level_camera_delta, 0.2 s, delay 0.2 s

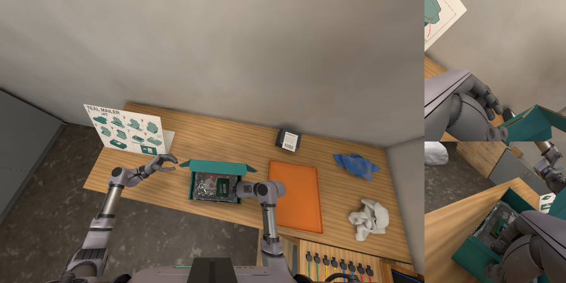R 151 826 15, -5 100 0, -100 -5 1, 4, tips 15 35 124, 21 55 125, 5 54 125, -11 54 121, -30 56 109. L -189 689 146, 98 0 -20, -20 0 -98, 18, tips 15 -30 124, 22 -63 125, 5 -63 125, -12 -64 121, -32 -65 109. Base. Head 0 69. Camera 1686, 0 93 36, 100 0 0

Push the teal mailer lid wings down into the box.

R500500500500495500496t502526489i499486494m500491495r500497499l500500500 L496503481507496500485t500493500i499509500m500508500r500508500l502509500 E500500
